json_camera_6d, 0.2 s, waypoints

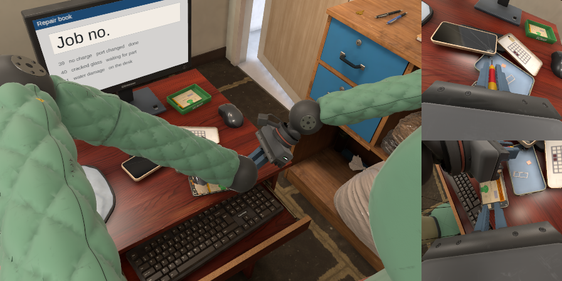R 100 73 1024, -67 63 38, -27 -69 67, 13. L -53 56 1048, -57 -10 81, 75 -46 47, 13. Base. Camera 824, 4 -70 -71
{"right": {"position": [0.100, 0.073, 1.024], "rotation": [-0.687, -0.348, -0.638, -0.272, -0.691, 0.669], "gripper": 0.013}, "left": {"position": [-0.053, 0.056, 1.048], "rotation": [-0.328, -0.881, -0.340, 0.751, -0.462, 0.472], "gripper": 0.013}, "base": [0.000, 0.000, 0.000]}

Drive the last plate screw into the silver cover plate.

{"right": {"position": [0.070, 0.073, 1.017], "rotation": [-0.687, -0.347, -0.638, -0.272, -0.691, 0.669], "gripper": 0.013}, "left": {"position": [-0.060, 0.040, 1.038], "rotation": [-0.602, -0.792, -0.104, 0.668, -0.570, 0.477], "gripper": 0.000}, "base": [0.000, 0.000, -0.001]}
